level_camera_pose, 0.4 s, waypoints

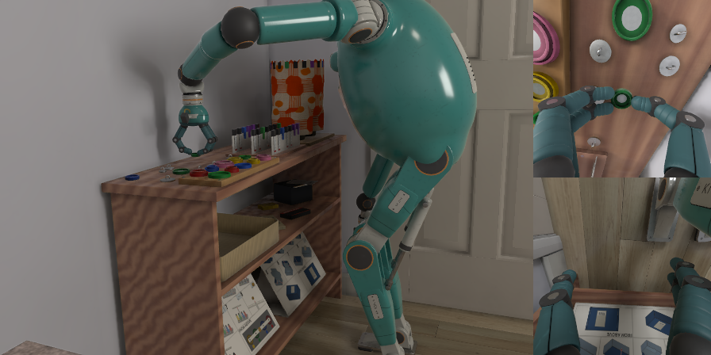R 353 730 1871, 0 100 -1, -30 -1 -95, 126, tips 0 -75 146, 12 74 147, -12 74 147. L -217 238 1507, -1 100 0, -97 -1 25, 21, tips 0 20 129, 12 -18 131, -12 -18 131. Base. Camera 995, -1 20 98, 100 3 0
R588682718500600499470499405126t500500500i500500500m500500500 L446560627499600500403499525021t500500500i500500500m500500500 B500500500

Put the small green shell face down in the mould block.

L466556631500600500406500535006t500495498i500504499m500505498
